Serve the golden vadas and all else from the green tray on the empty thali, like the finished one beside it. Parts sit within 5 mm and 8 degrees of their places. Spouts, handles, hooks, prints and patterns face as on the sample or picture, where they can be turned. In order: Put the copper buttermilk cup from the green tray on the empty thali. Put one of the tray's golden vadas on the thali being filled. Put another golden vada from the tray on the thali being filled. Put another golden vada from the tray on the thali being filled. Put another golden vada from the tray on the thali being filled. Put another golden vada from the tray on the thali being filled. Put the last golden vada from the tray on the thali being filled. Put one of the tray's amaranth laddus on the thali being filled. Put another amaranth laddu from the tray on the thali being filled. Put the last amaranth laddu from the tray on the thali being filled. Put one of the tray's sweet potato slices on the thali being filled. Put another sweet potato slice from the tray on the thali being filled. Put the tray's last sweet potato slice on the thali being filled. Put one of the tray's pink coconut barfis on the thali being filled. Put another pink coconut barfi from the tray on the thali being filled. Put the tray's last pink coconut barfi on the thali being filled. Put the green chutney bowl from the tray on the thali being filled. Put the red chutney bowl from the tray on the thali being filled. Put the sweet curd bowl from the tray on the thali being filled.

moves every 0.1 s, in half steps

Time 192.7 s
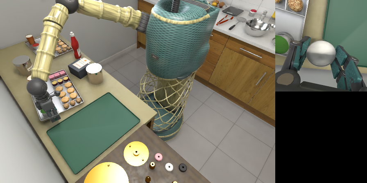C548 R378708394500600499557500418058e402590498

R424500579e470502566
R424500579e472506566
R425498577e474506565
R425498577e477508562
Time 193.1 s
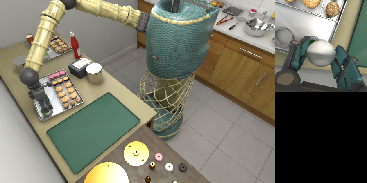C548 R359708414500600500558499418058e395591513

R425500577e478510560
R428506574e480514556
R440520561e483518541
R455536548
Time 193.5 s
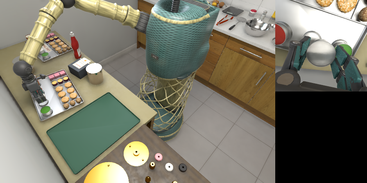C548 R344710430500600499557499418058e390594525

R475538527
R489532513
R499518504
R502504501
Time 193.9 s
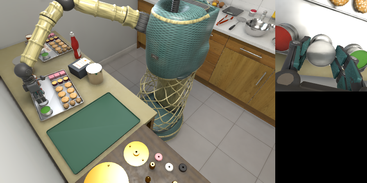C548 R340717434500600500557500418058e388599526

hold
R503496497
hold
hold
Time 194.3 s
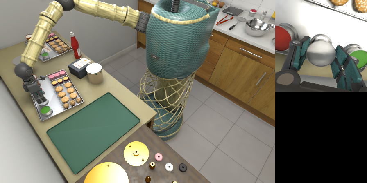C548 R340717434500600500557500418058e388599526

hold
R503498499
hold
R503498499
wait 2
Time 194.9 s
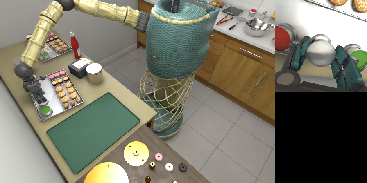C548 R340717433500600500557500418058e389599526

R501514498
R499530497
R498530499499500502500
R498518499499500502510
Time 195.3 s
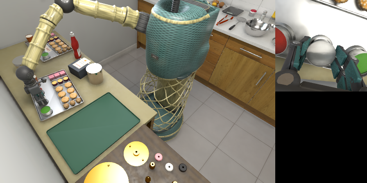C548 R340722433500600500558500418058e388602525

R502506501
hold
hold
hold
hold
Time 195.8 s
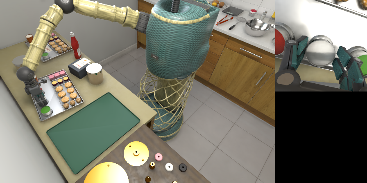C548 R340723433499600500558500418068e388602525

hold
R503470499e505482504
R500438500e510464512
R502410501500502500500e514454520
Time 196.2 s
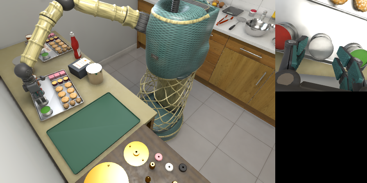C548 R340714433499600500557500418068e389598526

R504398501500506500540e515450524
R503392503500508500540e518446526
R505392508501510498539e520446526
R509394512501510498500e519450528
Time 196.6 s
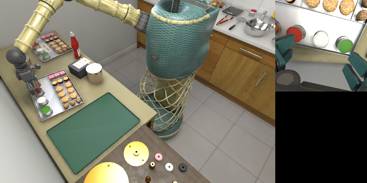C548 R341691435500600499552500414112e393587532

R511394517500510500500e522446533
R516398527500512500500
R521402537501512498500
R528416553503510499500
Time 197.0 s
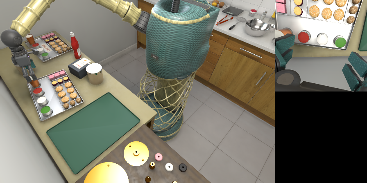C548 R344669442499600499544499410112e397575542

R535434568503510499500e526456575
R542462583501512498500e525464590
R548484592501512498500e522476597
R545498587501510498500e519486590
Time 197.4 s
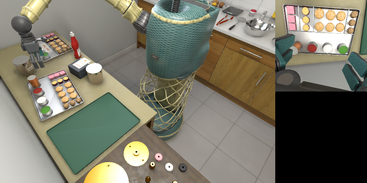C548 R353662460499600499536499407112e403567561

R539502574503510499500
R530502553503508499500
R521502535503506499500
R510502521
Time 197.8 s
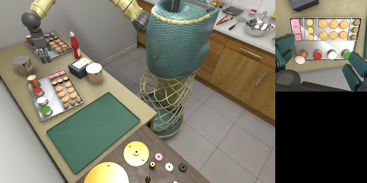C548 R359662471500600500531500405112e406566575

R502500507
R500502500500500500500
hold
R503500499
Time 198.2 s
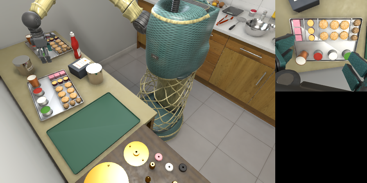C548 R359662471500600500531500405112e406566576

R503498497
hold
hold
hold
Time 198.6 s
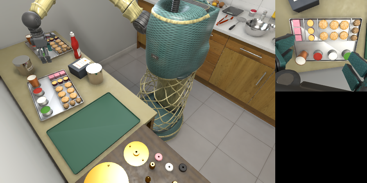C548 R359662471500600500531500405112e406566576

hold
hold
hold
hold
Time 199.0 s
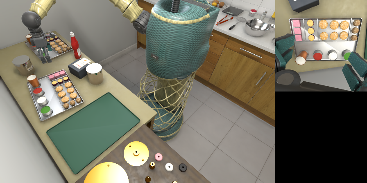C548 R359662471500600500531500405112e406566576

hold
hold
hold
hold
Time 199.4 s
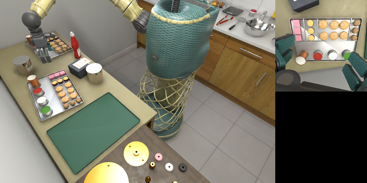C548 R359662471500600500531500405112e406566576

done
